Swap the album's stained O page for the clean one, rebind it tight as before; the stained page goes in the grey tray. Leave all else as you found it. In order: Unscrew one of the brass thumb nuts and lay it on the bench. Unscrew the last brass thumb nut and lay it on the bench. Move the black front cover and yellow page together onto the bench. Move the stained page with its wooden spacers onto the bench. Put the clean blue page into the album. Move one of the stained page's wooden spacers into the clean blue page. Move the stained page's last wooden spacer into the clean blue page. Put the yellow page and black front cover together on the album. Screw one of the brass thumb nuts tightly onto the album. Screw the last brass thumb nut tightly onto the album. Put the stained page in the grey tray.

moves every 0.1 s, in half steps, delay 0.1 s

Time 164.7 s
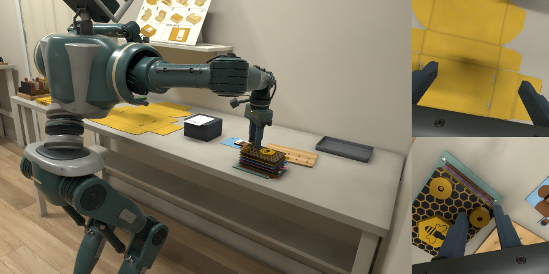C520 R544596496500600500459500591035e512529429 L433564604522593530581500441110e355520623

R500500500500482500500
R500500500500570500500
R500500500500610500500
R500500500500616500500
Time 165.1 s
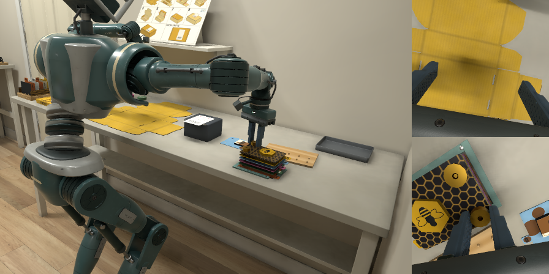C520 R544596496500600500445500584025e512529429 L433564604522593530581500441110e355520623

R500500500498618499500
R500500500498620499490
R500500500498618499500
R500500500497618501500
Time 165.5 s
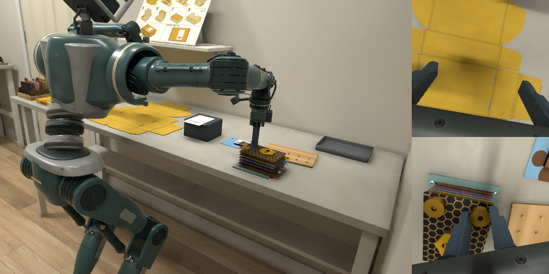C520 R544596496500600500531500595025e511528429 L433564604522593530581500441110e355520623

R500500500499618502500
R500502500500618500500
R500502500498616499500
R500500500497618501500
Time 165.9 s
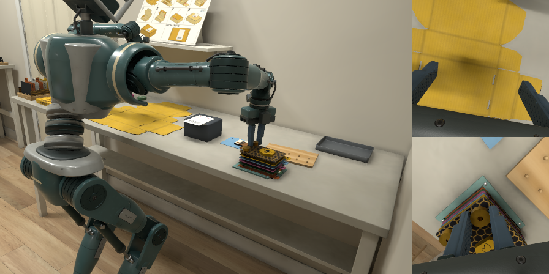C520 R544596495500600500594500535025e511528429 L433564604522593530581500441110e355520623

R500502500499620502500e502508501
R500502500500620500500
R500502500500616500500
R500502500499618502500
